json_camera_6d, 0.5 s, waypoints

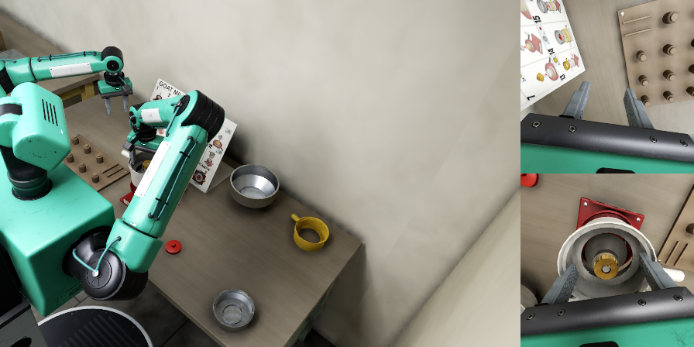R -386 -33 1414, -14 72 68, -97 -25 6, 89. L -539 -242 1561, -15 72 68, -86 24 -45, 50. Base. Camera 1171, 15 -72 -67
{"right": {"position": [-0.386, -0.033, 1.414], "rotation": [-0.210, 0.645, -0.735, -0.967, -0.248, 0.058], "gripper": 0.089}, "left": {"position": [-0.539, -0.242, 1.561], "rotation": [0.484, 0.651, -0.585, -0.862, 0.240, -0.446], "gripper": 0.050}, "base": [0.000, 0.000, 0.000]}

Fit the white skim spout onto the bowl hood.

{"right": {"position": [-0.386, -0.026, 1.420], "rotation": [-0.210, 0.645, -0.735, -0.967, -0.248, 0.058], "gripper": 0.093}, "left": {"position": [-0.539, -0.242, 1.561], "rotation": [0.484, 0.650, -0.585, -0.862, 0.241, -0.446], "gripper": 0.050}, "base": [0.000, 0.000, 0.000]}
